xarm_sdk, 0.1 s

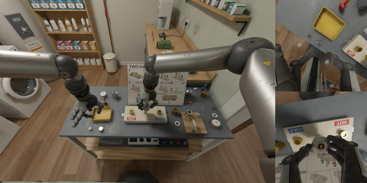R 528 -45 116, -3 5 -100, 7 100 5, 51, tips 0 -35 144, 23 25 146, 0 33 147, -23 25 146. L 437 244 166, 1 0 -100, 53 -85 1, 27, tips 0 23 145, 23 -103 129, 0 -21 146, -23 -103 129. Base. Head 1 47. Camera 135 3 682, 67 1 -74, 2 -100 0
right.set_servo_cartesian([527.8, -45.3, 115.8, 177.4, -2.1, 176.1])
right.set_gripper_position(342)
right.move_thumb(0.0, -35.0, 144.4)
right.move_index(23.0, 25.0, 145.7)
right.move_middle(0.0, 33.5, 147.1)
right.move_ring(-23.0, 25.5, 145.9)
left.set_servo_cartesian([436.7, 243.9, 166.0, 179.5, -0.4, 32.1])
left.set_gripper_position(180)
left.move_thumb(0.0, 23.1, 144.7)
left.move_index(23.0, -102.7, 129.0)
left.move_middle(0.0, -21.3, 146.2)
left.move_ring(-23.0, -102.7, 129.0)
base.move(0.0, 0.0, 0.0)
head.move(1.0, 47.4)

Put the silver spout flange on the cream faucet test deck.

right.set_servo_cartesian([527.0, -45.5, 98.3, 177.4, -2.2, 176.1])
right.set_gripper_position(242)
right.move_thumb(0.0, -28.0, 143.5)
right.move_index(23.0, 24.2, 145.5)
right.move_middle(0.0, 23.0, 145.4)
right.move_ring(-23.0, 24.0, 145.6)
left.set_servo_cartesian([436.9, 244.1, 165.8, 179.5, -0.5, 32.2])
left.set_gripper_position(178)
left.move_thumb(0.0, 23.8, 144.3)
left.move_index(23.0, -102.7, 128.8)
left.move_middle(0.0, -21.6, 146.3)
left.move_ring(-23.0, -102.7, 128.8)
base.move(0.1, 0.1, 0.0)
